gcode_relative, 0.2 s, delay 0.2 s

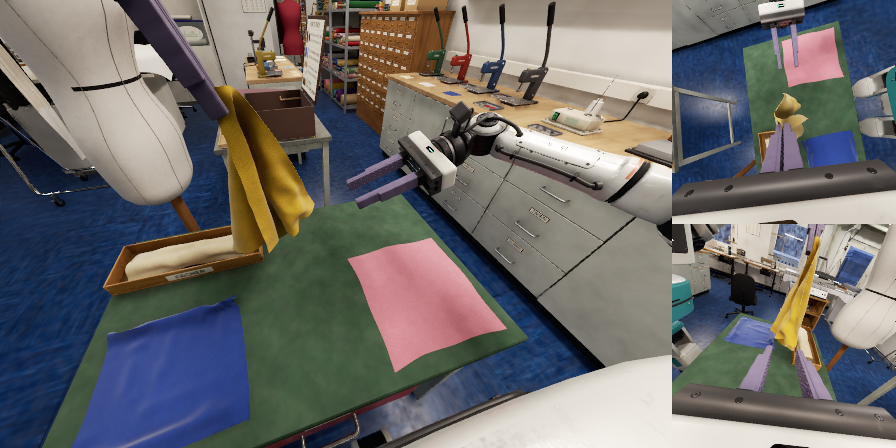R 488 -175 1040, 6 93 -36, 99 -1 15, 43. L 498 31 1212, 15 -30 -94, -99 0 -15, 2. Base. Head -17 43. Camera 149 -25 1298, 70 -22 -68, -30 -95 0

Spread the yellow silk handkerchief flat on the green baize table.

T2 G91 G1 X0.0 Y0.0 Z0.0 A0.0 B0.0 C0.0 S0.3
